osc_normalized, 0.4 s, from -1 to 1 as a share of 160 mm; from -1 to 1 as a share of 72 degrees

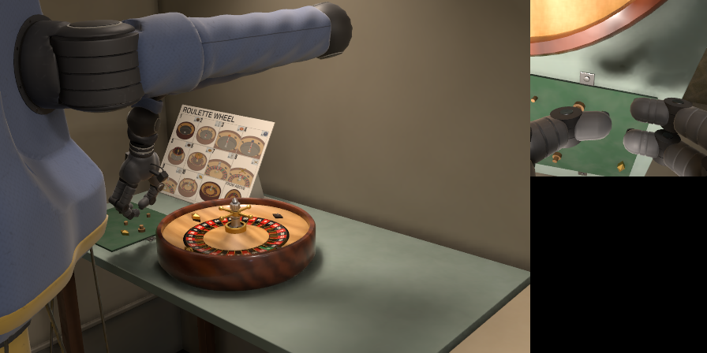R 597 -39 104, 20 23 -95, -90 43 -8, 12, tips 0 -18 156, 15 19 158, -15 15 158. Base. Camera -903 -731 716, 93 22 -31, 22 -98 -3

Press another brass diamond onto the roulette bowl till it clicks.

[0.352, 0.357, -0.229, -0.125, 0.209, -0.015, 0.75, 0.000, 0.000, 0.000, 0.000, 0.000, 0.000, 0.000, 0.000, 0.000, 0.000, 0.000, 0.000]
